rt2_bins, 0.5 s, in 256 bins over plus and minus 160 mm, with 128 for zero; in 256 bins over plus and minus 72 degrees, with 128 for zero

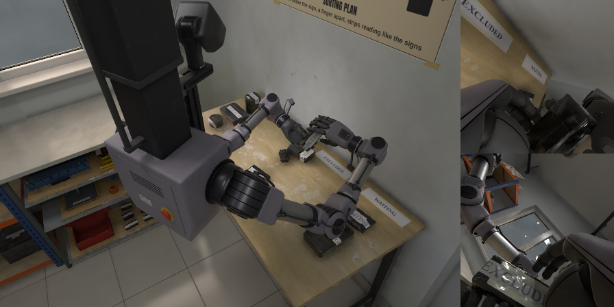R 572 -175 273, 30 85 -43, -33 51 79, 68, tips 15 5 124, 24 89 125, 5 89 125, -15 89 122, -37 89 109. L 552 -153 249, -59 -77 25, -33 51 79, 40, tips 15 -19 124, 23 -74 126, 5 -74 125, -13 -73 122, -33 -68 109. Base. Camera -383 -558 1075, 56 50 -66, 60 -80 -9

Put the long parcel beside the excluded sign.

0 129 132 126 128 128 128 150 129 141 128 127 115 128 128 116 128 129 115 128 131 114 129 128 128 128 128 128 128 187 128 128 128 128 128 128 128 128 128 128 128 128 128 128 128 128 128 128
